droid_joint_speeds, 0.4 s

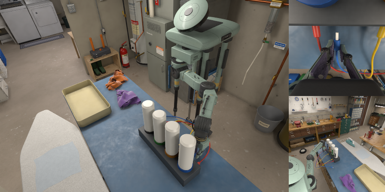R joints -77 98 82 50 -91 -101 30, 636 530 40, 0 0 -100, -5 -100 0, 13. Torso joints 602. Base. Camera 1132 824 922, -42 -65 -64, -79 61 -9

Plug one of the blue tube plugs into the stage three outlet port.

[0.00, 0.00, 0.00, 0.00, 0.00, 0.00, 0.00, 1.00, 0.000, 0.000, 0.000, 0.000]
